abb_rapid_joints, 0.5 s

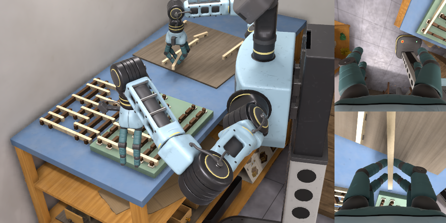R joints 63 85 -63 102 -93 89 20, 424 -447 880, 2 0 -100, -100 6 -2, 6, tips 19 -10 130, 19 12 131, -19 11 130, -19 -11 130. L joints 140 79 -106 119 -64 114 -46, 342 329 1086, 0 0 -100, 0 -100 0, 112, tips 19 65 131, 19 -65 131, -19 -65 131, -19 65 131. Torso joints 626. Base. Camera -12 1232 1911, 23 -77 -60, -97 -24 -6
T_ROB_R: MoveAbsJ [62.7,85.0,-63.4,102.3,-92.8,89.0,19.9], vmax, fine, tool0;
T_ROB_R: g_MoveTo 6.2;
T_ROB_R: Set_thumb [18.7,-10.5,130.2];
T_ROB_R: Set_index [18.6,11.9,130.5];
T_ROB_R: Set_middle [-18.6,11.3,130.2];
T_ROB_R: Set_ring [-18.6,-11.2,130.0];
T_ROB_L: MoveAbsJ [140.1,78.9,-105.8,118.7,-64.4,114.4,-45.9], vmax, fine, tool0;
T_ROB_L: g_MoveTo 111.7;
T_ROB_L: Set_thumb [18.6,65.1,131.1];
T_ROB_L: Set_index [18.6,-65.0,131.1];
T_ROB_L: Set_middle [-18.6,-65.0,131.1];
T_ROB_L: Set_ring [-18.6,65.1,131.1];
Set_torso [626.3];
Set_base [0.0,0.0,0.0];

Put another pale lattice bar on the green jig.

T_ROB_R: MoveAbsJ [69.9,74.0,-70.7,120.5,-94.7,92.2,23.8], vmax, fine, tool0;
T_ROB_R: g_MoveTo 0.0;
T_ROB_R: Set_thumb [18.7,1.1,124.6];
T_ROB_R: Set_index [18.6,-6.9,121.3];
T_ROB_R: Set_middle [-18.6,-6.3,121.1];
T_ROB_R: Set_ring [-18.6,5.7,122.1];
T_ROB_L: Set_index [18.6,-65.1,131.0];
T_ROB_L: Set_middle [-18.6,-65.1,131.1];
T_ROB_L: Set_ring [-18.6,65.1,131.0];
Set_base [0.1,0.0,0.0];
